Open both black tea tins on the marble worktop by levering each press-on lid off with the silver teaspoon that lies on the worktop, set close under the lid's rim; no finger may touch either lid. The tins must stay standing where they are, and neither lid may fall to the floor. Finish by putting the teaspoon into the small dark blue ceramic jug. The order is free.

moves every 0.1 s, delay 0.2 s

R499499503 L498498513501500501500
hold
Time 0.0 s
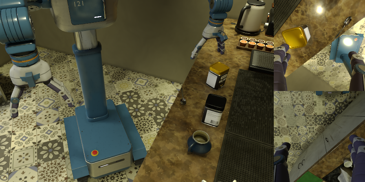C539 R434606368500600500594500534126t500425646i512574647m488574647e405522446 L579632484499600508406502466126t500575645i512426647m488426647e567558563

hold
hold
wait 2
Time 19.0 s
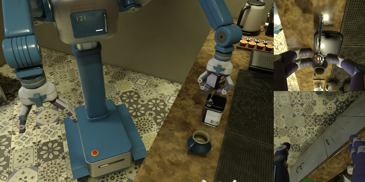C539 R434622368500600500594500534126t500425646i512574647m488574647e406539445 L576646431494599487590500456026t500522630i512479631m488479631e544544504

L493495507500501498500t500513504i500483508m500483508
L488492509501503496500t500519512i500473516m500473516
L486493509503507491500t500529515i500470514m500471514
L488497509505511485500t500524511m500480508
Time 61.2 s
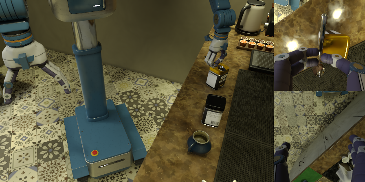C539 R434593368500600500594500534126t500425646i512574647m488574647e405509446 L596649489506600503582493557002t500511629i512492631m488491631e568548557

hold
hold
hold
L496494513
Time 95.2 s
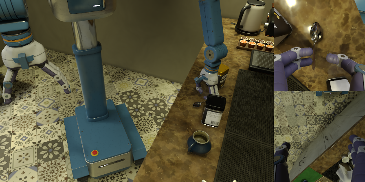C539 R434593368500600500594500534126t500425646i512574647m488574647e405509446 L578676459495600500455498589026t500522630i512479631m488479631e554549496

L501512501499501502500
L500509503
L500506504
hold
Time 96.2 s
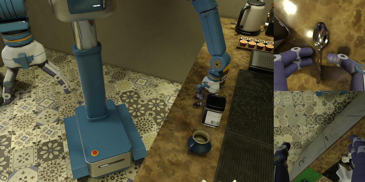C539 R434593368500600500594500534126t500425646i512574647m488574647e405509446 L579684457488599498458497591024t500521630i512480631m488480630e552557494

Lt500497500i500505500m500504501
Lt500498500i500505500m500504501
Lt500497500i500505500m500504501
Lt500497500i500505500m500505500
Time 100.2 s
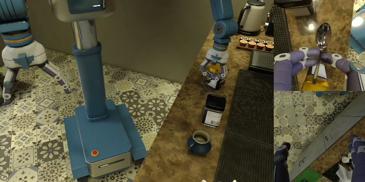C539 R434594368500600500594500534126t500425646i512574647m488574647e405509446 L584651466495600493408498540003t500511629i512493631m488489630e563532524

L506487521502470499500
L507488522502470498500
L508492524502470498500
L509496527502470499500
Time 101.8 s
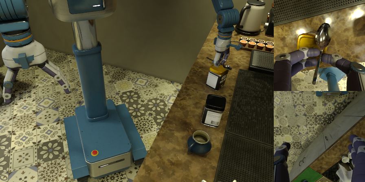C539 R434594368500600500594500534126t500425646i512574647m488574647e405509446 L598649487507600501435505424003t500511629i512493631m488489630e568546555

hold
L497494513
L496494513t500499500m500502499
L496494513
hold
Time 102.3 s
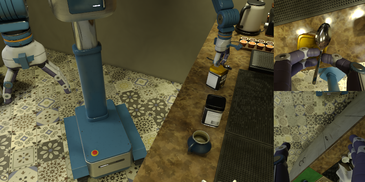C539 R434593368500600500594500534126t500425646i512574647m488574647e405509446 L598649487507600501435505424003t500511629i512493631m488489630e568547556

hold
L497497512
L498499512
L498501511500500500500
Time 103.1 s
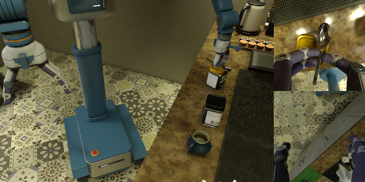C539 R434593368500600500594500534126t500425646i512574647m488574647e405509446 L599652487507600501435505424003t500511630i512493631m488489630e569545552

hold
L497495510
hold
Lm500501499
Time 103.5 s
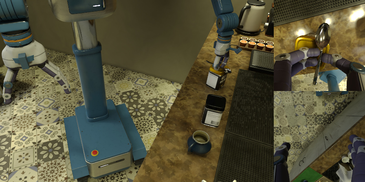C539 R434593368500600500594500534126t500425646i512574647m488574647e405509446 L599654487507600500435505424003t500511630i512493631m488489630e569544551

Lt500499500i500501500m500501500
Lt500501500i500499500m500499500
Lt500504500i500497500m500496500
Lt500506500i500494500m500494500
Lt500511499i500486499m500489500
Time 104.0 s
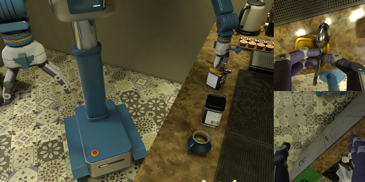C539 R434593368500600500594500534126t500425646i512574647m488574647e405509446 L599654487507600500435505424007t500513630i512491631m488487630e569544551

Lt500508500i500488500m500493501
Lt500505499m500495500
Li500497500
hold
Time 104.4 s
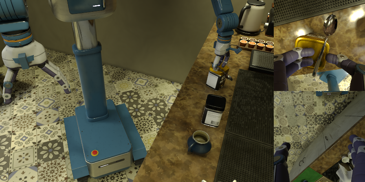C539 R434593368500600500594500534126t500425646i512574647m488574647e405509446 L599654487507600500435505424025t500522630i512479631m488479631e569544551

hold
hold
hold
hold
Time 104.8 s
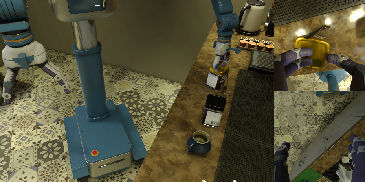C539 R434593368500600500594500534126t500425646i512574647m488574647e405509446 L599654487507600500435505424026t500522629i512479631m488479630e569544551

L497494510
L496490510501500499500
L495485510503500498500
L495482509504500497500
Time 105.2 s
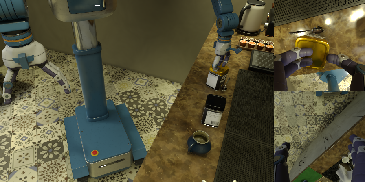C539 R434593368500600500594500534126t500425646i512574647m488574647e405509446 L599653487508600500435505424026t500522629i512479631m488479630e569544551

L495481509504500496500
L495481509504500496500
L495484509504500497500
L497489510
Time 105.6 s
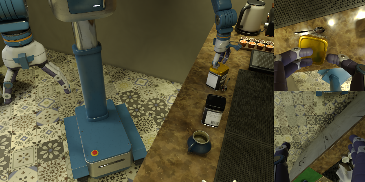C539 R434594368500600500594500534126t500425646i512574647m488574647e405509446 L598646486515599506435514425026t500522629i512479631m488479630e568542552

hold
L498495511
hold
hold
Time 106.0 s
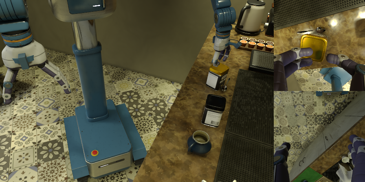C539 R434594368500600500594500534126t500425646i512574647m488574647e405509446 L598645486516599507435515425026t500522629i512479631m488479630e568541551

L489494501505499495500t500505500i500494500m500495500
L480492491509500490500t500513504i500482509m500483509
L475494485513506490500t500519512i500471516m500472516
L478497486517514493500t500528515i500475513m500475513
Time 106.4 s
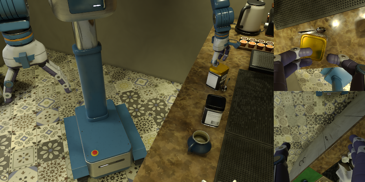C539 R434593368500600499594500534126t500425646i512574647m488574647e405509446 L593644483525596515437527427043t500530631i512470636m488470635e565532539

L485501491520524497500t500523512m500484507
L492504496522532502500i500490502m500490502
L496504500523535507500
L497502500523534508500t500502500
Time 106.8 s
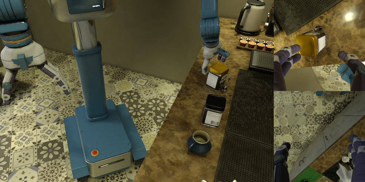C539 R434594367500600500594500534126t500425646i512574647m488574647e405509446 L588645477535589529420544460089t500555646i512449646m488448646e554525510

L496500499524535509500
L495499499526535510500
L497498500526532511500
L498499502526531512500
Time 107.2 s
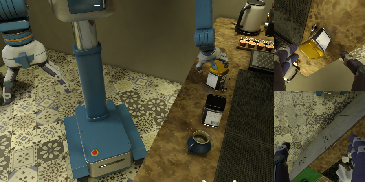C539 R434593368500600500594500534126t500425646i512574647m488574647e405509446 L586646476541582541409536520095t500556646i512444647m488445646e547528497

L500499503526531513500
L500499503527531514500
L500499503528530515500
L500499502528529516500
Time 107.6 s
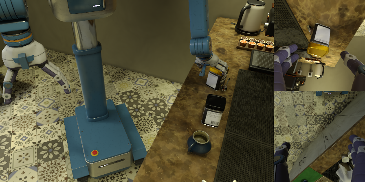C539 R434593368500600500594500534126t500425646i512574647m488574647e405509446 L586646476547573550426502567095t500556646i512444647m488445646e541532488

L500499502529528517500
L500499503529527517500
L500499503529526518500
L500499503529525519500
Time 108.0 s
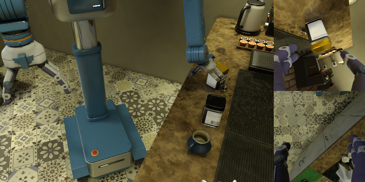C539 R434593368500600500594500534126t500425646i512574647m488574647e405509446 L586646475554561558469450581095t500556646i512444647m488445646e537538482

L500499502530525519500
L499500503530523519500
L499501503531522520500
L500502503532522521500
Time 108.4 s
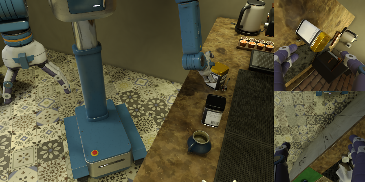C539 R434593368500600500594500534126t500425646i512574647m488574647e405509446 L586646475558552562508420559095t500556646i512444647m488445646e533544478

L500504502532521522500
L500504502531520522500
L500504503532519522500
L500504503532518522500
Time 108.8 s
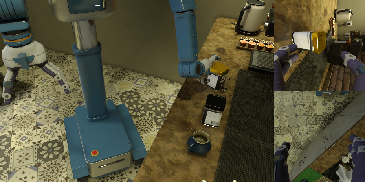C539 R434593368500600500594500534126t500425646i512574647m488574647e405509446 L586648476563542566548413510095t500556646i512444647m488445646e531551475

L499504503532517522500
L498504503533516523500
L497505505534516523500
L497505506533514523500
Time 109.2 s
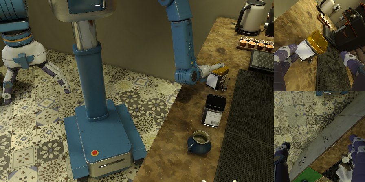C539 R434593368500600500594500534126t500425646i512574647m488574647e405509446 L586651476568531567570446453095t500556646i512444647m488445646e528558474

L498510507531511518500
L500516507527509512500
L502524507520505503500
L503525506512502496500
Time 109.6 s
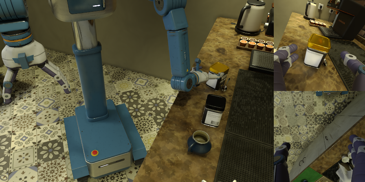C539 R434593368500600500594500534126t500425646i512574647m488574647e405509446 L586656478572519567569489429095t500556646i512444647m488445646e526569473

L501516506506501495500
L499504505
hold
L499497503
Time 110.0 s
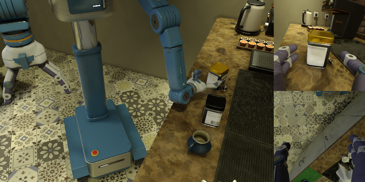C539 R434593368500600500594500534126t500425646i512574647m488574647e405509446 L586663479573509568568491427095t500556646i512444647m488445646e524584476

hold
L500498503
L501500504499500503500
L502502505499500507500
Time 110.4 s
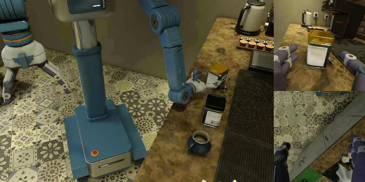C539 R434593368500600500594500534126t500425646i512574647m488574647e405509446 L586663479573510567568491427095t500556646i512444647m488445646e524584476

L502503506499500510500
L503505507499501512500
L504506507499501514500
L505507507499501515500
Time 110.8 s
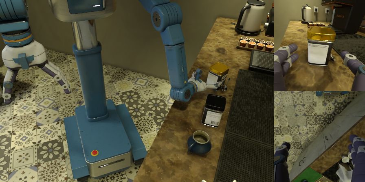C539 R434593368500600500594500534126t500425646i512574647m488574647e405509446 L587665480571520567569499427095t500556646i512444647m488445646e526579475

L506508507499500516500
L506508508499500516500
L508506511499500512500
L510505513499500508500
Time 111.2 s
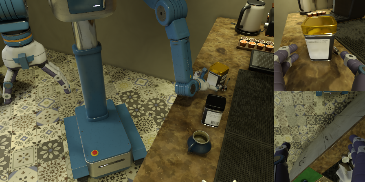C539 R434593368500600500594500534126t500425646i512574647m488574647e405509446 L590670482565537566567514427095t500556646i512444647m488445646e531574477

L514504516499500504500
L516503517
L515503517
L512504515
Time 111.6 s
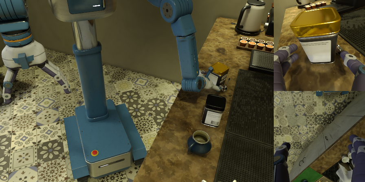C539 R434593368500600500594500534126t500425646i512574647m488574647e405509446 L595673487562543566565519427095t500556646i512444647m488445646e536574480

L508504510
L504505507
L501504505
L499503503
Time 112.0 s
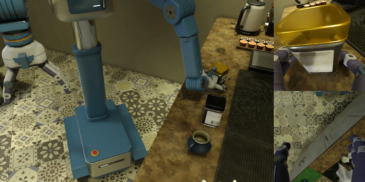C539 R434593368500600500594500534126t500425646i512574647m488574647e405509446 L599676491562543566565519427095t500556646i512444647m488445646e538577482

L499502503
L499501503
hold
hold
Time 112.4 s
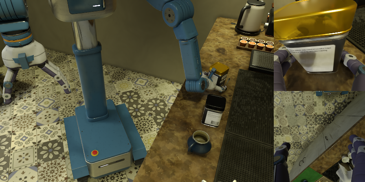C539 R434593368500600500594500534126t500425646i512574647m488574647e405509446 L599678491562543566565519427095t500556646i512444647m488445646e537579483

hold
hold
hold
L500498502t500501499
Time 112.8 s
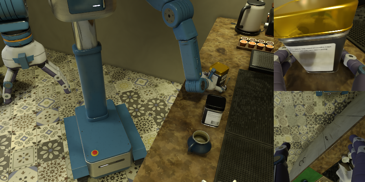C539 R434593368500600500594500534126t500425646i512574647m488574647e405509446 L599678491562543566565518427095t500556646i512444647m488445646e537579483

hold
hold
L500497503
hold
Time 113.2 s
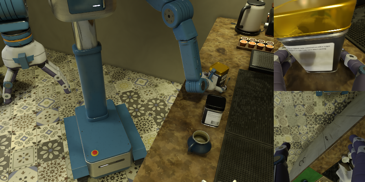C539 R434593368500600500594500534126t500425646i512574647m488574647e405509446 L600678490562543566565518427095t500557645i512444647m488445646e537580483

Lt500501500
L499498503
L499499502
L495499499t500501501
L490499495
L486498490
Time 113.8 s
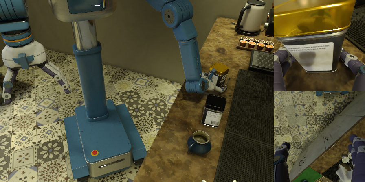C539 R434593368500600500594500534126t500425646i512574647m488574647e405509446 L599678490562543566566518427095t500556645i512444647m488445646e537580482

L482499487t500502500
L479499485
L476499484
L475499486
